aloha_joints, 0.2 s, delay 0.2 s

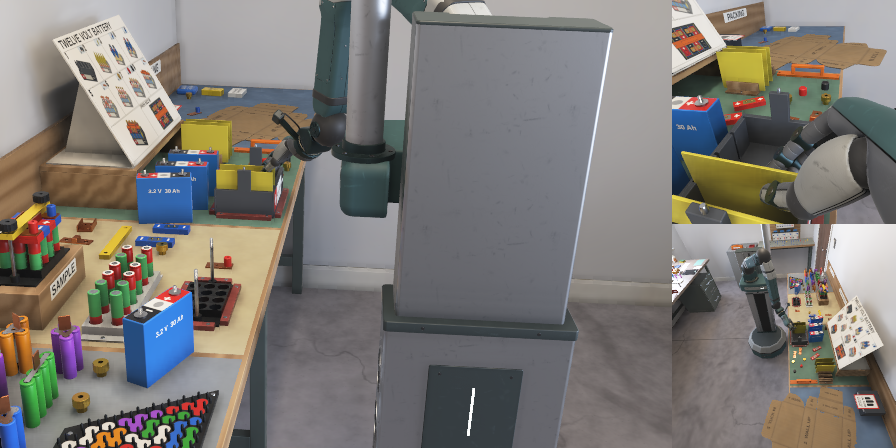R joints -38 55 118 -47 57, 487 381 908, 5 68 -73, 100 -7 1, 6, tips 15 37 124, 21 57 125, 4 59 125. Torso joints 746. Base. Camera -1094 183 1431, 93 2 -37, 4 -100 4
[-0.665, 0.955, 2.052, -0.823, 0.998, 0.06, 0.015, 0.037, 0.124, 0.021, 0.057, 0.125, 0.004, 0.059, 0.125, 0.746, 0.000, 0.000, 0.000]

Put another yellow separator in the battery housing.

[-0.664, 0.955, 2.052, -0.822, 0.998, 0.14, 0.015, 0.032, 0.124, 0.021, 0.061, 0.126, 0.004, 0.061, 0.125, 0.746, 0.000, 0.000, 0.000]
